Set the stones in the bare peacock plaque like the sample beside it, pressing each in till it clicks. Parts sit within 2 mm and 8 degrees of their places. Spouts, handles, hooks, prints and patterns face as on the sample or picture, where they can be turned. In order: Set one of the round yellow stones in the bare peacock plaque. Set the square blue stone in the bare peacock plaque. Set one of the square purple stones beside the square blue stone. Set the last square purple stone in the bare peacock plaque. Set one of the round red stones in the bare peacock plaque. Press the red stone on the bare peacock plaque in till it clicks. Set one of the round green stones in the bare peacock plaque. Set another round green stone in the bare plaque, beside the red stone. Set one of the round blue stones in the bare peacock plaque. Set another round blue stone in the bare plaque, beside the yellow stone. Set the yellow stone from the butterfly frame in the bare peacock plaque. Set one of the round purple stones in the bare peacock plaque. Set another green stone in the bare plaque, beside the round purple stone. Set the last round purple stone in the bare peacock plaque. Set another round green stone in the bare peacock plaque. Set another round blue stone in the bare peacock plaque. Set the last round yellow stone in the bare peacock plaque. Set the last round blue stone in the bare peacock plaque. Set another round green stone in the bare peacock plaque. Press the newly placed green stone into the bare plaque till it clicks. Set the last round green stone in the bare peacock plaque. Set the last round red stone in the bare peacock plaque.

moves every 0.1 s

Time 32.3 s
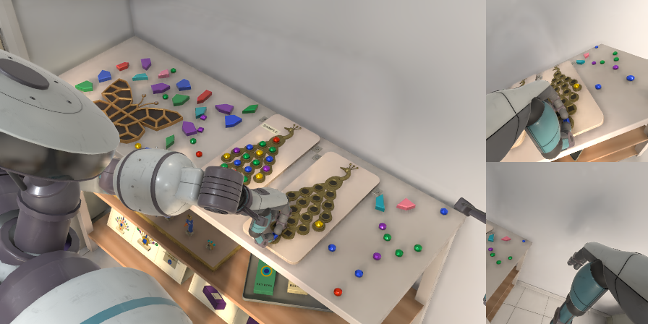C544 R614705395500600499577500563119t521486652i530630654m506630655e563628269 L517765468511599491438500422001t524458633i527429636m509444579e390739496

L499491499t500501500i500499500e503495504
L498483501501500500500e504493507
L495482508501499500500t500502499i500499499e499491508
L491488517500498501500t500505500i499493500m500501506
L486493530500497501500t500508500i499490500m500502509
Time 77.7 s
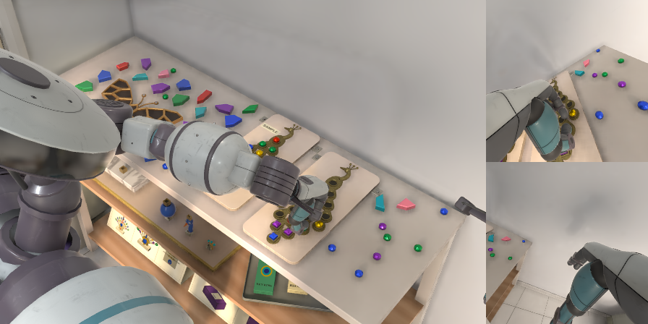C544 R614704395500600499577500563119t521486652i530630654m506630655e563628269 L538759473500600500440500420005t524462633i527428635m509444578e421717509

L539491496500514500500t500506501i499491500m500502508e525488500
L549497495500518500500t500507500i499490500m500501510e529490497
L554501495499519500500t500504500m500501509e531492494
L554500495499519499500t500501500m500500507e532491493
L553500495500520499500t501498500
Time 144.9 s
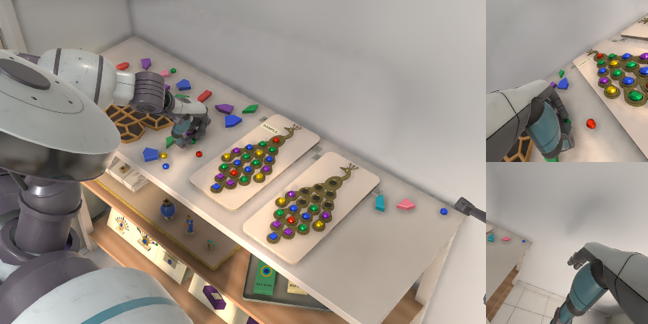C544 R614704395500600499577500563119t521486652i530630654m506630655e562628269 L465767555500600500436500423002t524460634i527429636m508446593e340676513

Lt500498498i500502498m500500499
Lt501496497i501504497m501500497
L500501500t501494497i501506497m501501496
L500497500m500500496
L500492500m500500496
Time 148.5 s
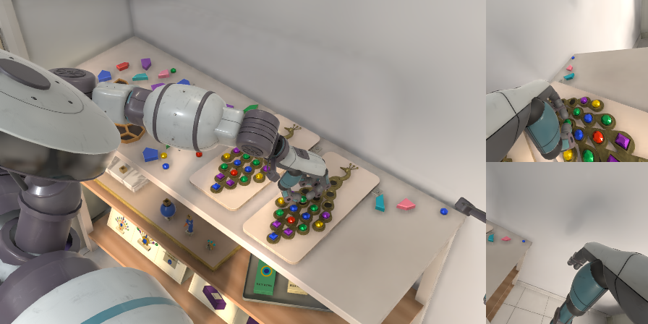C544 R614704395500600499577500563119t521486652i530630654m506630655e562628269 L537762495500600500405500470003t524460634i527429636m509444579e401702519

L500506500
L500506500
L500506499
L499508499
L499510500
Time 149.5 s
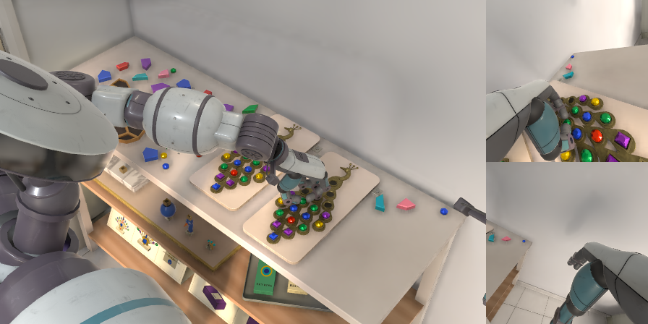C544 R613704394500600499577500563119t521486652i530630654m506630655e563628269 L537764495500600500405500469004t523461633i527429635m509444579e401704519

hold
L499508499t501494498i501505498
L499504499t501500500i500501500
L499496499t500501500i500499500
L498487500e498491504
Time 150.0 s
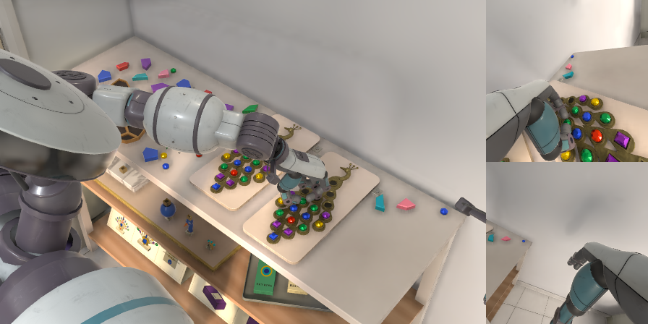C544 R614705395500600499577501563119t521486652i530630654m506630655e563628269 L537763495499600500405499470005t523461633i527428635m509444579e401704519

L491481503t500502500i500499500
L482483507500498500500t500504500i499494500m500501505
L470491511500497500500t501507501i499490500m500502509
L460497515500496500500i499491500m500502509
L455500517499495500500t501502500m500500507e454486501
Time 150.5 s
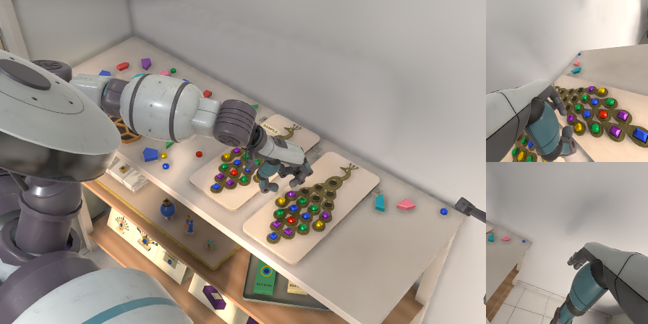C544 R614704395500600499577500563119t521486652i530630654m506630655e562628269 L522757500500600500406500465015t524468634i526419635m509446588e388698521

L454501518499495500500t500499500m500499505e453483500
L454500518500495500500m500499504e453482498
L453501517500495501500e453482496
L453500518500495501500e454480494
L453500518500495500500e455478492
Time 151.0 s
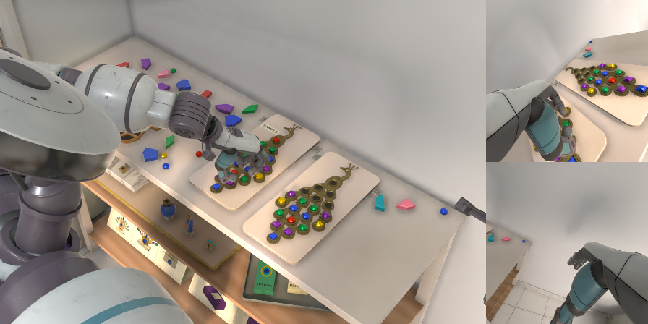C544 R614704395500600499577500563119t521486652i530630654m506630655e562628269 L497757510500600500410500456015t524467633i526418635m509445592e362688520

L453500518499496500500e456476490
L454501518499496500500e458473489
L454501518500495501500
L453500518500495501500
L453500517500495500500
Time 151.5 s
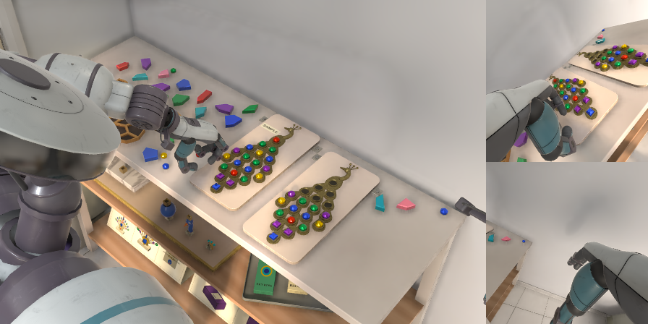C544 R614704395500600499577500563119t521486652i530630654m506630655e562628269 L471757521500600500414500448015t524467633i526418635m509445592e339674513

L453501517500495500500
L454502518499495500500
L457504517499495501500
L466508513500496501500
L476513509
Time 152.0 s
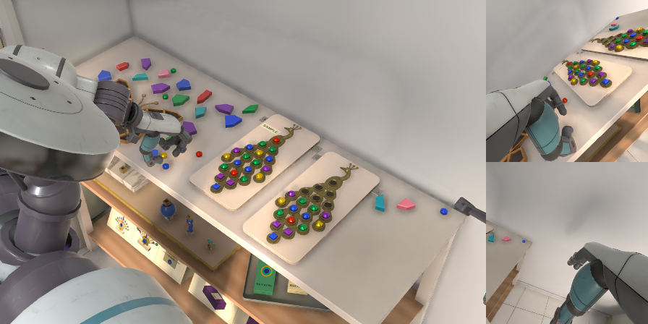C544 R614704395500600499577500563119t521486652i530630654m506630655e562628269 L449760529500600500419500442015t524467633i526418635m509445592e324659505

L487513505500499500500
L496510502
hold
hold
hold
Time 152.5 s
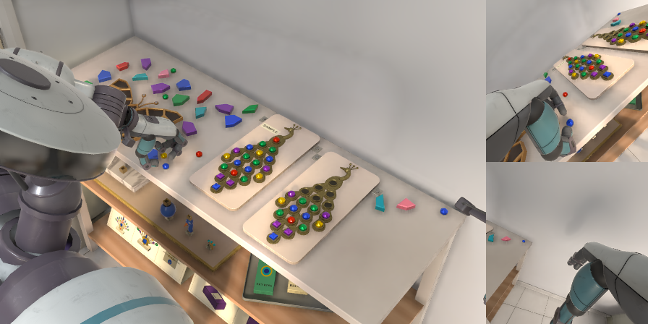C544 R614704395500600499577500563119t521486652i530630654m506630655e562628269 L447763530500600500419500441015t524467633i526418635m509445592e323658504

L502503500500499500500t500498500i500502500
L503506501t500495500i500505500
L503508501500499500500
L502508501500499500500i500505500
L501507500t500498500i500505500
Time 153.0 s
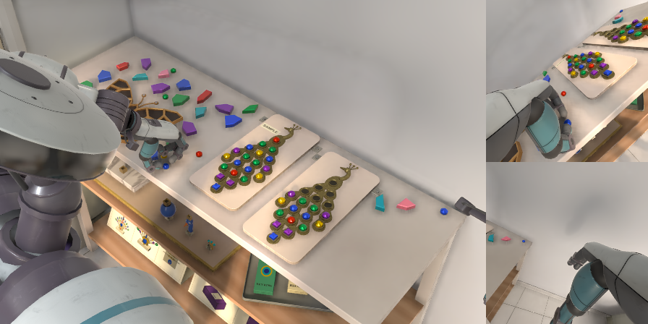C544 R614704395500600499577500563119t521486652i530630654m506630655e562628269 L449767530500600500420500440007t524462633i526424635m509445592e324661505

L500505500i500505500
Lt500498500i500505500
L500501500t500497500i500505500
L500501500t500496500i500505500
Lt500499499i500501499
Lt501497498i501503498m500500499
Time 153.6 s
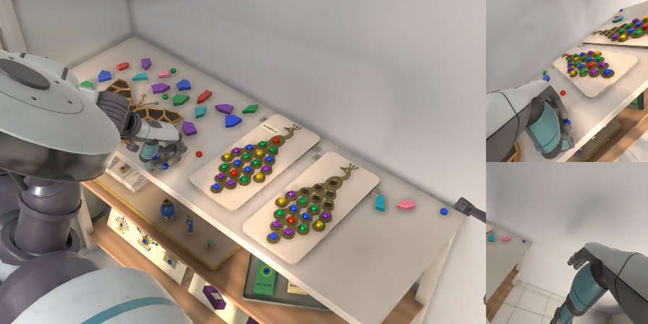C544 R614704395500600499577500563119t521486652i530630654m506630655e562628269 L449767530500600500420500440003t524460634i527429636m509445592e325661505

Lt501495497i501505497m500501496
Lt501494497i501505497
Lt501493497i501506497m500500496
L500499500m500500496
L500495500m500500496
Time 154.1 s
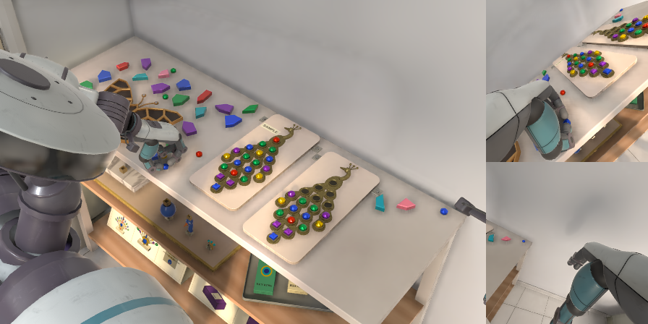C544 R614704395500600499577500563119t521486652i530630654m506630655e562628269 L448768530500600500420500440003t524460633i527429636m509446587e325661505

L501488500m500500496
L502481500
L509478498500499500500m500500496
L519480495
L531487491500498500500m500500497
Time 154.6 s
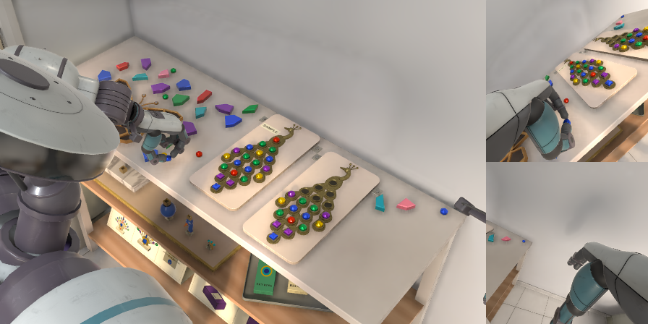C544 R613704394500600499577500563119t521486652i530630654m506630655e562628269 L453758529500600500421500439003t524460633i527429636m509446581e325661506

L543494489500497500500m500499498
L551499487500497501500
L554499487500497501500e545535522
L554499486501497500500
L554499486501497500500
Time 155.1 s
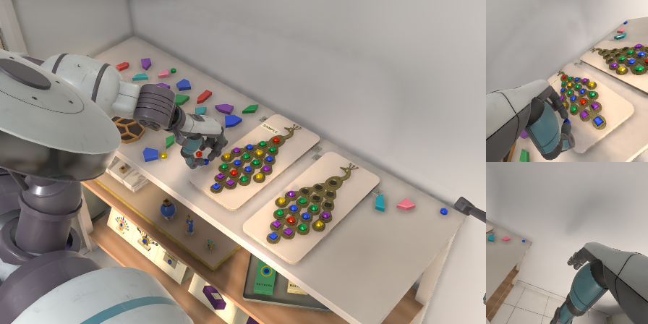C544 R614704395500600499577501563119t521486652i530630654m506630655e563628269 L479757522500600500424500435003t524460633i527429636m509445579e346678516

L553500484500497500500
L554500485501497500500
L554500485501497500500
L554500486501497499500e557523506
L554500486501497499500
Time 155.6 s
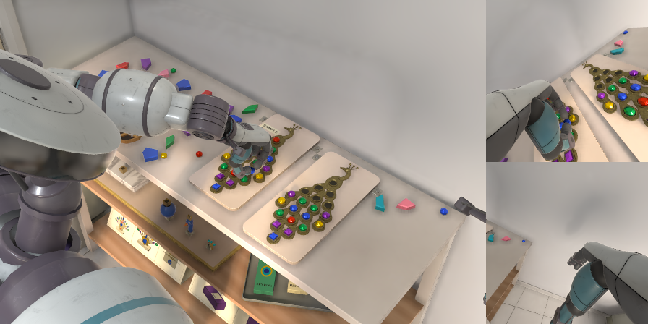C544 R614704395500600499577501563119t521486652i530630654m506630655e563628269 L508757514500600500428500430003t524460633i527429636m509445579e376694521

L553501485500497500500
L550503486500497500500
L545505488501497500500e549514495
L535506490e538509495
L523505494501499499500
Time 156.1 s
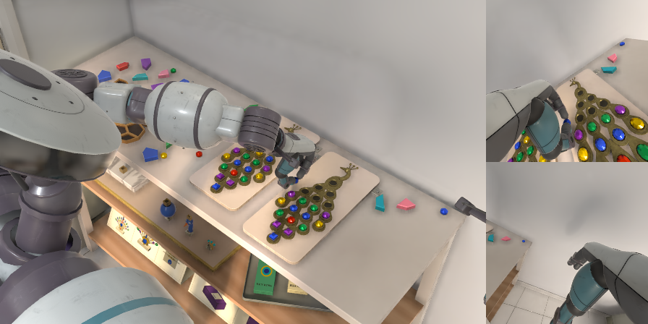C544 R614704395500600499577501563119t521486652i530630654m506630655e562628269 L533759507499600500432499427003t524460633i527429636m509445579e404703519

L512503497
hold
L500500500
hold
hold
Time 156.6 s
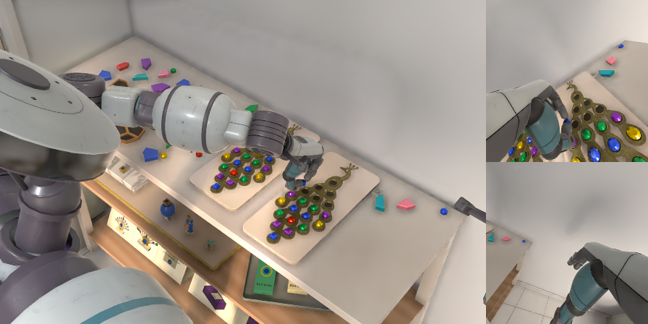C544 R614704395500600499577500563119t521486652i530630654m506630655e562628269 L536759506500600500432500426003t524460633i527429636m509445579e407704518

L502501498t501491496i502509496
L505503495t501490496
L505505495t501489496i502510495
L504506496m500499499
L502506498
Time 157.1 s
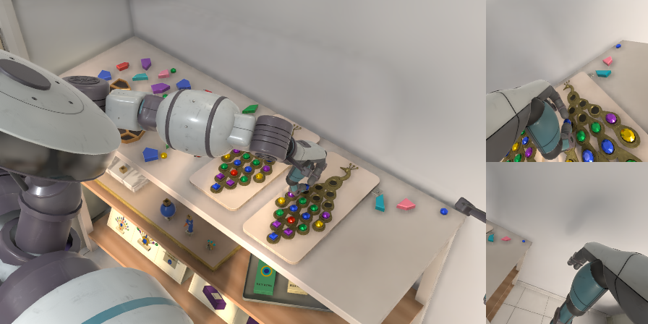C544 R614704395500600499577500563119t521486652i530630654m506630655e562628269 L538762504500600500432500426003t524460634i528429636m509444579e409706517

L501507499
L500506500
L500506499
L500506500
L500507499
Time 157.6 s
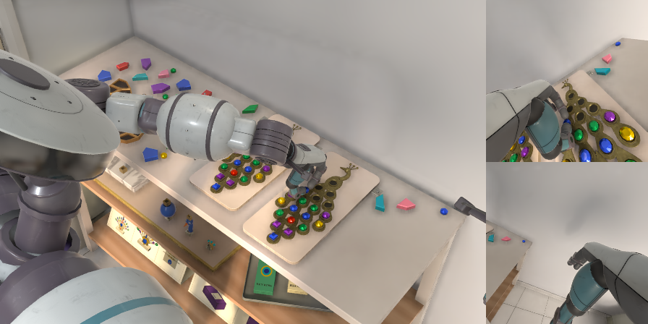C544 R613704395500600499577500563119t521486652i530630654m506630655e563628269 L538764504500600500432500426003t524460634i528429636m509444578e409707516

L500509499
L500511499
L500512499
L500512499
hold
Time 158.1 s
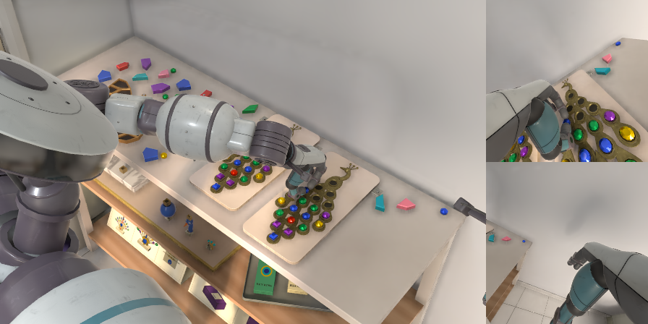C544 R613704394500600499577500563119t521486652i530630654m506630655e563628269 L538765504501600500432501426004t523460633i528428635m509444578e408708516

hold
L500508499t501495498i500505498
L500504499t501500500i500501500e501497501
L500495499t500501500i500499500
L498486500500499500500
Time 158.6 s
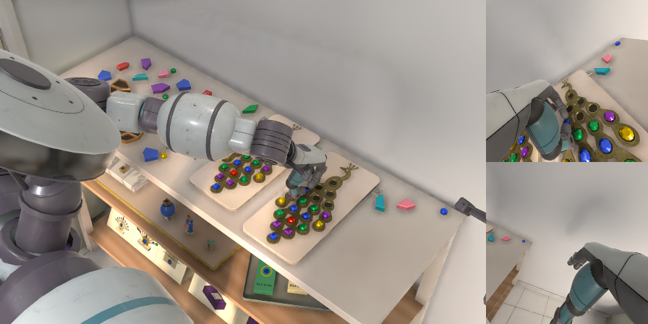C544 R614705395500600499577501563119t521486652i530630654m506630655e563628269 L539763504500600500432500426004t523461633i528428635m509444578e409707517

L490481503500496500500t500502500i500499500
L480484507500493500500t500504500i499494500m500501505
L468491512500489500500t501507501i499491500m500502509
L458497516500484500500i498491500m500502509e470494504
L454500518500482501500t501503500m500501508e468493504
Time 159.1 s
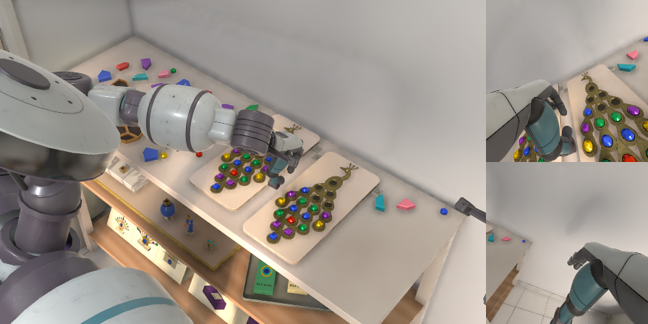C544 R614704395500600499577500563119t521486652i530630654m506630655e562628269 L523757510501600500449501414015t524467634i526418635m509446587e399704519

L453500518500482501500t500499500m500500506e467494502
L452501517500482501500e466494501
L452500518500482501500t500499500e466493501
L452501518500482501500e467492500
L452500518500482501500m500500501e467491499
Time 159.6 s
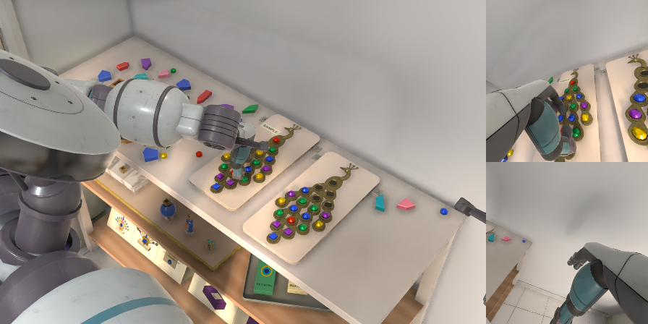C544 R614704395500600499577500563119t521486652i530630654m506630655e562628269 L497758519501600500480500402014t524466633i526417635m509446592e380700519

L452500519500482501500e468489498
L452501518500482501500e468488498
L452500518500482501500
L452500518500482501500
L451500518500482501500
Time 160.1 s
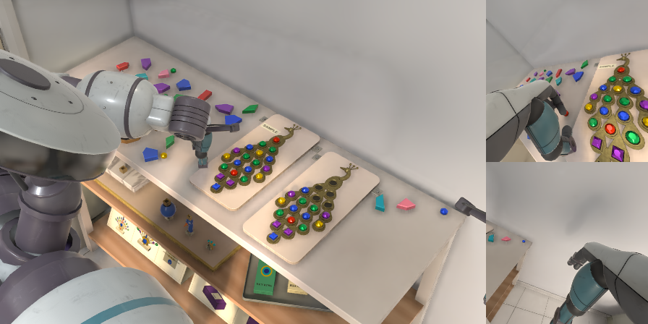C544 R614704395500600499577500563119t521486652i530630654m506630655e562628269 L471758529501600500514500401014t524466633i526417635m509446593e362693518

L452500518500482501500
L453502518500482501500
L456503517500483501500e475481495
L464508513500486501500
L474513510500490501500
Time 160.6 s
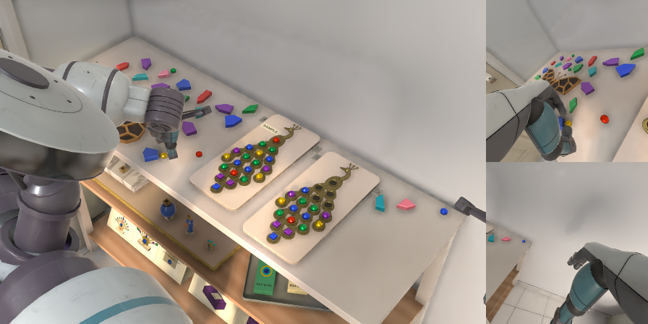C544 R614704395500600499577500563119t521486652i530630654m506630655e562628269 L448760538500600500542500409014t524466633i526417635m509446593e347684515

L486514505
L496509502500498500500
hold
hold
L500500500
hold
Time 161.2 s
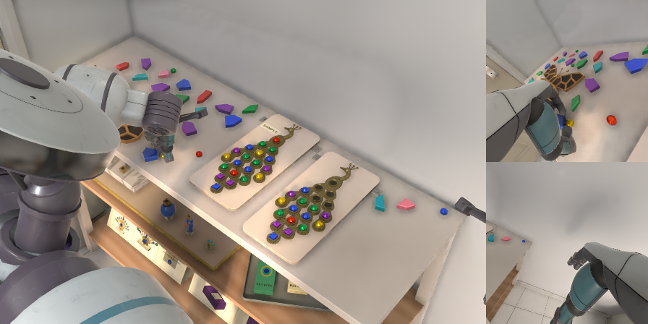C544 R614704395500600499577500563119t521486652i530630654m506630655e562628269 L446763539500600500545500411014t524466633i526417635m509446593e346685514

Lt500499500i500502500
L500503501500501500500t500495500i501505500
L500506502
L500508502i501505500
L500508502i500505500
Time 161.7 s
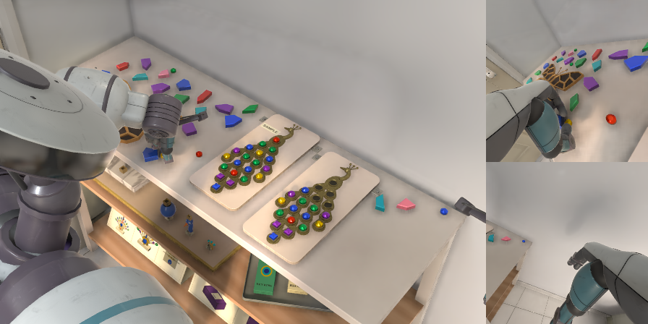C544 R614704395500600499577500563119t521486652i530630654m506630655e563628269 L446766540500600500544500410007t524461633i527423635m509446593e346685514

L500506501t500499500i500505500
L500504500t500499500i500505500
L500503500t500497500i501505500
Lt500496500i501505500
Lt500500499i500501500
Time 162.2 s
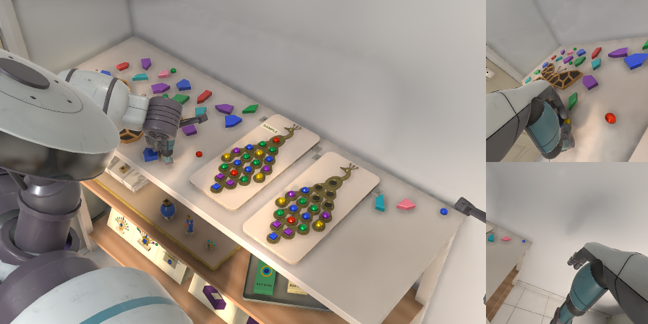C544 R614704395500600499577500563119t521486652i530630654m506630655e562628269 L446768540500600500544500410002t524460634i527428636m509446593e346686514

Lt500498498i500502498m500500499
Lt501496497i501504497m500501496
Lt501494498i501505497
Lm500500496
L500496500t501493498i501506498m500500496
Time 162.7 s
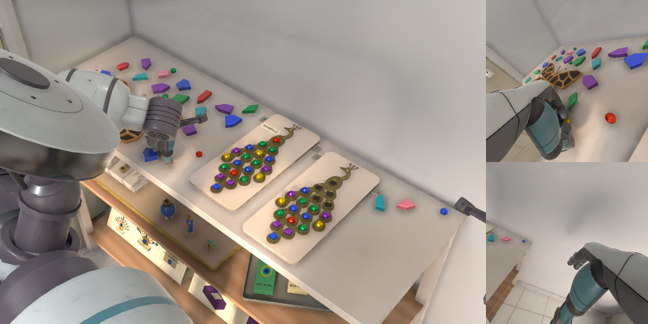C544 R614704395500600499577500563119t521486652i530630654m506630655e563628269 L446768540500600500544500410002t524460634i527428635m509446588e346686514

L501492500i501506497m500500496
L502484499m500500496
L505479498
L514479494t500494497m500500496
L524484489500501501500
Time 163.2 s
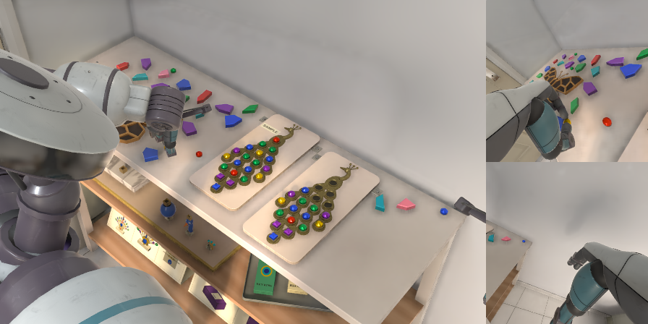C544 R613704395500600499577500563119t521486652i530630654m506630655e563628269 L450759538500600500544500410002t524460634i527429636m509446583e348685515

L536491485m500500496e533519509
L545496481500501500500e543524509
L551499478500501500500m500499498e549528507
L552500477500502500500e553528505
L551501477m500498499e554525503
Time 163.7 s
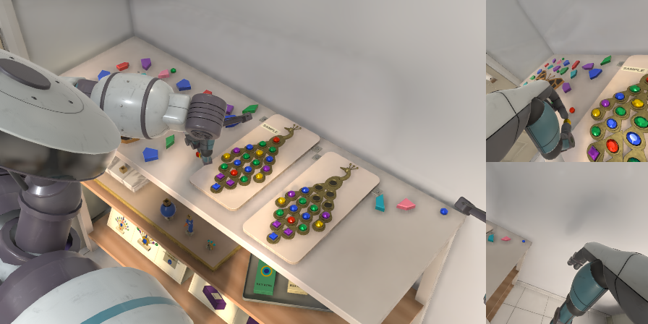C544 R614705395500600499577501563119t521486652i530630654m506630655e563628269 L475757527500600500542500409003t524460634i527429636m509445579e371698518

L551501477500501500500e556512505
L552499478500501500500e558495508
L552500478500502500500e558488507
L551500477e557488504
L551500477500501500500e557490500
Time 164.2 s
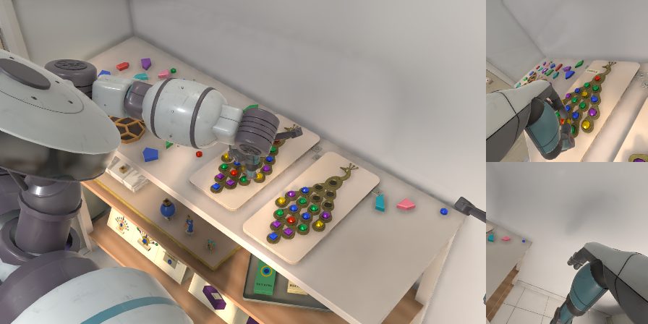C544 R614705395500600499577501563119t521486652i530630654m506630655e563628269 L503757514500600500540500408003t524460634i527429636m509444578e402698521

L551499477500502500500e556492496
L551499477e555492493
L551501477e556484493
L550501478500501499500e555473493
L546503480500502499500e552468491
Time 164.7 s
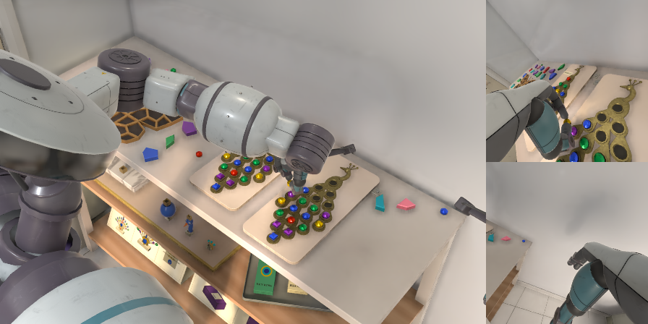C544 R614704395500600499577501563119t521486652i530630654m506630655e563628269 L530758501500600500538500407003t524460634i527429636m509444578e433690517

L539505482e547468489
L528506487e535473491
L517504493e522480494
L507502498e509490498
hold
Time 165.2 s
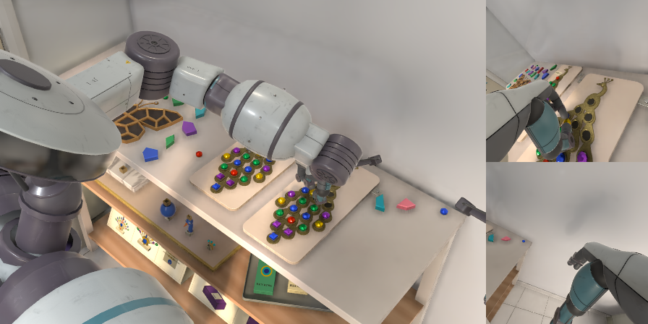C544 R614705395500600499577501563119t521486652i530630654m506630655e563628269 L541760497500600500537500407003t524460634i527429636m509444578e450677513

hold
hold
L503501500t501492497i501507497
L507502501t501490495i502509495
L507504501
